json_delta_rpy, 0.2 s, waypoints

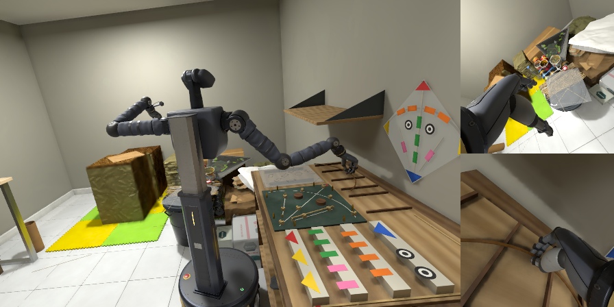R 345 -790 871, 0 0 -100, 37 -93 0, 1, tips 15 38 124, 24 55 125, 6 55 125, -10 40 63, -21 39 57. L 319 500 1210, 0 0 -100, -97 -26 0, 96, tips 15 12 123, 21 -106 124, 4 -106 125, -13 -107 122, -28 -104 102. Base. Camera -1091 -650 1427, 89 38 -27, 36 -93 -11

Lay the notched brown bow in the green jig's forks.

{"right": {"position": {"x": 0.0, "y": 0.1, "z": 0.0}, "grip": 0.00, "thumb": {"thumb_x": 0.4, "thumb_y": 4.8, "thumb_z": -1.5}, "index": {"index_x": -0.7, "index_y": -2.8, "index_z": -1.0}, "middle": {"middle_x": -0.2, "middle_y": -2.3, "middle_z": -1.1}, "ring": {"ring_x": 0.0, "ring_y": 0.0, "ring_z": -2.1}, "little": {"little_x": 0.1, "little_y": -0.1, "little_z": -1.6}}, "left": {"position": {"x": 0.0, "y": 0.1, "z": 0.0}}}
